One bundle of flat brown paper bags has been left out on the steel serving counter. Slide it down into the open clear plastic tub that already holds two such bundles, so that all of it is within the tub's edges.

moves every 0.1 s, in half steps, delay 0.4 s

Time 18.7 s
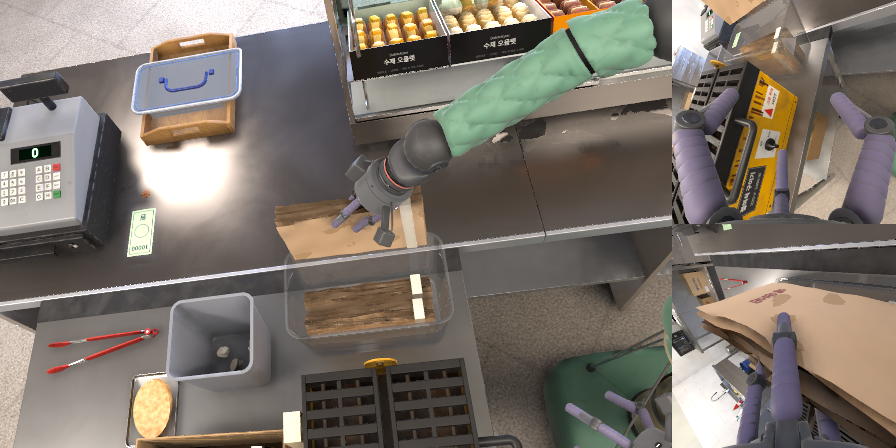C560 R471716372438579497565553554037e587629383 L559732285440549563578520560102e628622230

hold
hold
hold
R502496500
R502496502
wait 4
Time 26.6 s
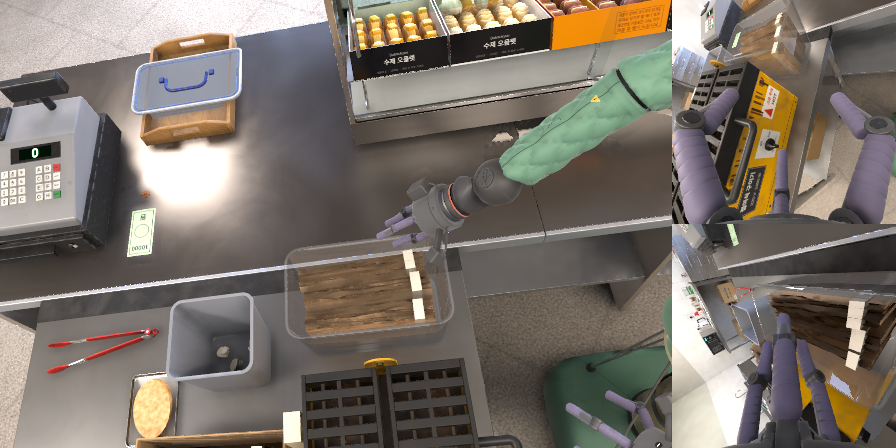C560 R490735372425566501560567544035e605642381 L559732285440549563578520560102e628622230

R518482501500500494519e500476506
R534464502501500488540e503442514
R554444503499500480540e507410522
R568434504500500476540
R570438503500500474540
R562446500499500478540
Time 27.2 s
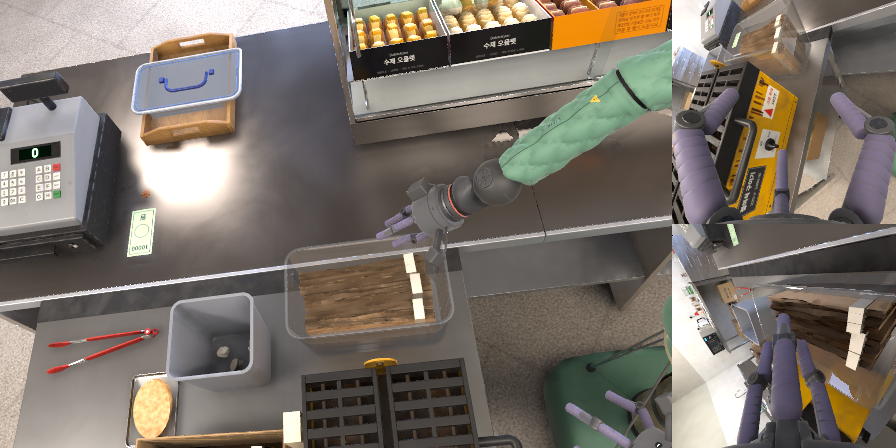C560 R490735372425566501560567544035e605642381 L559732285440549563578520560102e628623230

R544464499499500484526
hold
hold
R506496500500500498500
hold
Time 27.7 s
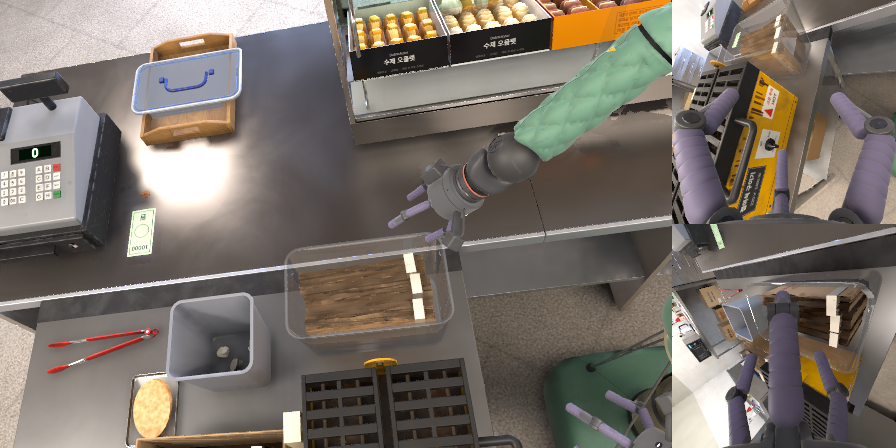C560 R501723373435576501568558544095e608623385 L559732286440549563578520560102e628623230

hold
hold
hold
hold
hold
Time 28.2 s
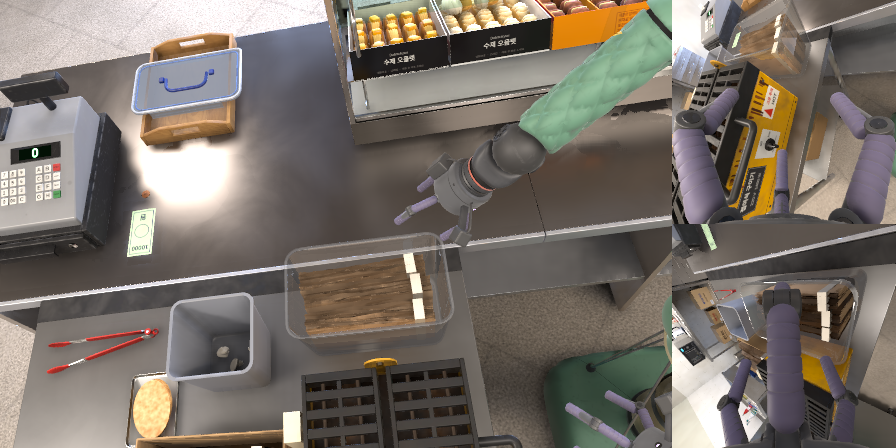C560 R504721373438578501571555544102e609619386 L559732286440549563578520560102e628623230

hold
hold
hold
hold
hold
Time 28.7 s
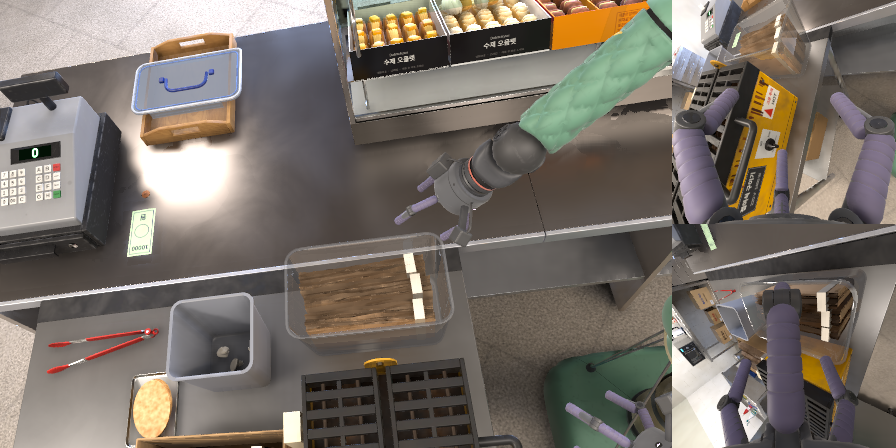C560 R504721373438578501571555544102e609619386 L559732286440549563578520560102e628622230

hold
hold
hold
hold
hold
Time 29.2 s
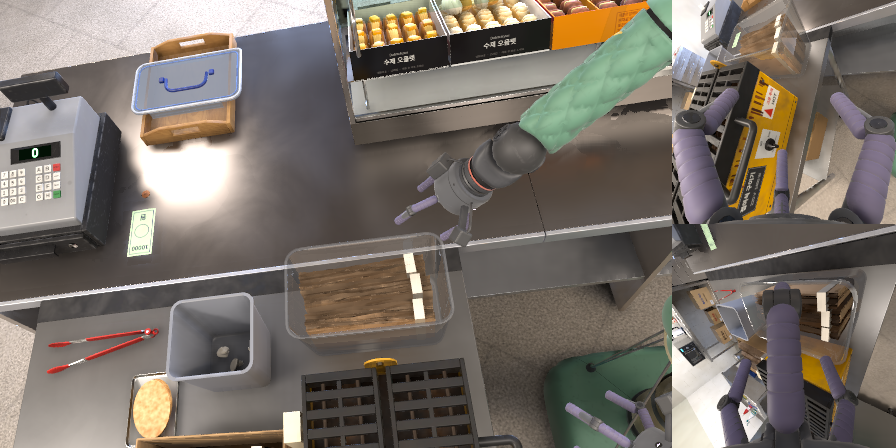C560 R504721373438578501571555544102e609619386 L559732286440549563578520560102e628622230

done
